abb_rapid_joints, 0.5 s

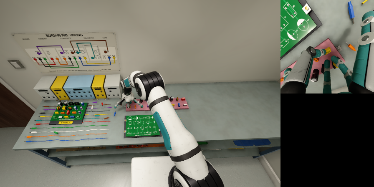R joints -23 62 73 0 45 23, 653 256 63, 0 0 -100, 100 0 0, 23, tips 0 -19 147, 113 -37 129, 12 16 147, -12 16 147, -113 -37 129. Torso joints 828. Base. Camera 22 186 921, 66 -3 -75, -4 -100 0
MoveAbsJ [-23.3,62.3,72.7,-0.2,44.9,23.5], vmax, fine, tool0;
g_MoveTo 22.8;
Set_thumb [0.0,-19.3,146.8];
Set_index [112.7,-36.7,128.9];
Set_middle [11.6,15.7,146.7];
Set_ring [-11.6,15.6,146.7];
Set_little [-112.8,-36.6,129.1];
Set_torso [827.7];
Set_base [0.0,0.0,0.0];

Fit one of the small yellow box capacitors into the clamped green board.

MoveAbsJ [-23.3,65.6,71.0,-0.2,43.4,23.5], vmax, fine, tool0;
g_MoveTo 19.0;
Set_thumb [0.0,-15.3,146.9];
Set_index [112.7,-36.8,128.8];
Set_middle [9.6,13.2,146.7];
Set_ring [-9.6,13.2,146.7];
Set_little [-112.5,-36.4,129.4];
Set_base [0.0,0.1,0.0];
